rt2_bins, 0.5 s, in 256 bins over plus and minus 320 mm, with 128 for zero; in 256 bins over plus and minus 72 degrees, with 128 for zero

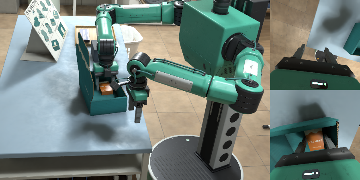R 566 -104 22, -1 0 -100, -99 16 1, 62. L 618 282 143, 0 0 -100, -18 -98 0, 70. Camera 1211 1299 993, -42 -73 -54, -89 45 8

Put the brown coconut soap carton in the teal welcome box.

0 127 126 151 128 128 128 111 128 128 128 128 128 128 93
